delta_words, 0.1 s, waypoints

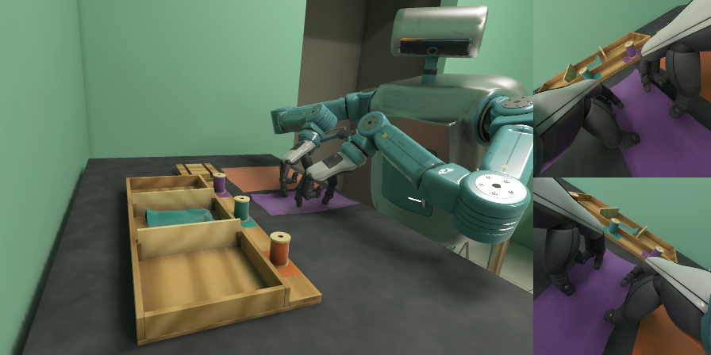R 99 272 834, 12 96 -25, -88 -1 -47, 38, tips 15 10 125, 15 83 125, 7 44 74. L 131 272 766, -11 96 25, 91 0 41, 38, tips 15 -10 124, 15 -83 125, 7 -43 74. Base. Camera 1087, 2 28 96, 100 -7 0

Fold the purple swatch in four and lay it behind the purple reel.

R down 3 tipaway 0 close 17t500506500i500495500m500500499 L down 3 cw 1 close 17t500494500i500505500m500500500 B500500500
